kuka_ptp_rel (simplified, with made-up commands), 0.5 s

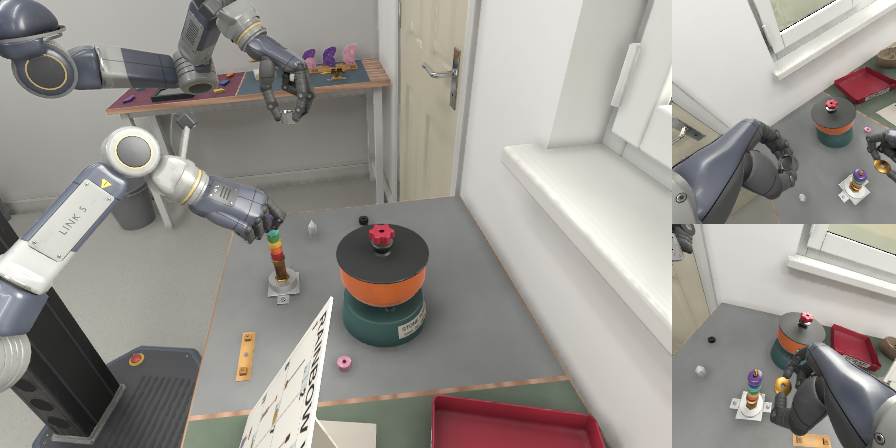R joints 23 52 -64 99 28 -81 66, 536 -3 182, 3 37 -93, 100 -8 0, 12, tips 17 27 107, 18 64 108, 6 45 63, -10 43 56, -22 41 51. L joints 41 78 -55 92 61 -88 44, 573 165 323, 0 -26 -97, -100 0 0, 19, tips 15 -29 124, 23 -63 126, 7 -62 125, -10 -43 56, -22 -42 51. Torso joints 549. Base. Camera 769 -540 585, -15 80 -58, 99 12 -8

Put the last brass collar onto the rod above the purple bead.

R: PTP_REL {A1 -7.35, A2 5.37, A3 2.24, A4 -4.61, A5 3.13, A6 -0.28, A7 0.51}
R: GRIP(0.0)
L: PTP_REL {A1 -0.05, A2 0.10, A3 0.04, A4 0.02, A5 0.04, A6 -0.08, A7 0.07}
L: GRIP(4.4)
L: SET_middle({middle_x -0.8, middle_y -1.6, middle_z 0.6})
